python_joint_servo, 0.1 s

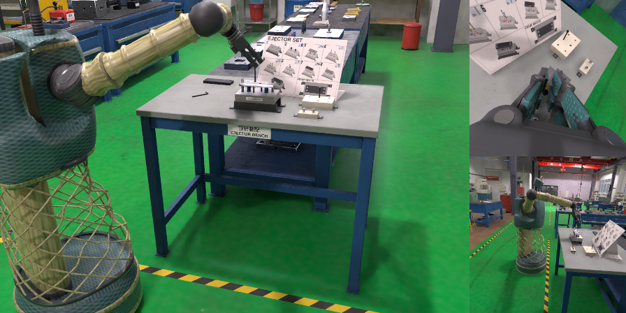R joints 129 45 53 102 74 75 91, 864 -338 212, 52 -37 -77, -58 -82 0, 10. Torso joints 552. Base. Camera -621 -1765 706, 62 66 -42, 72 -69 -3
arm.servo_j([2.247, 0.779, 0.918, 1.777, 1.291, 1.304, 1.585])
arm.gripper.move(0.010)
torso.move(0.552)
base.move(0.000, 0.000, 0.000)

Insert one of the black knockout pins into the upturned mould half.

arm.servo_j([2.243, 0.780, 0.916, 1.782, 1.285, 1.299, 1.592])
arm.gripper.move(0.000)
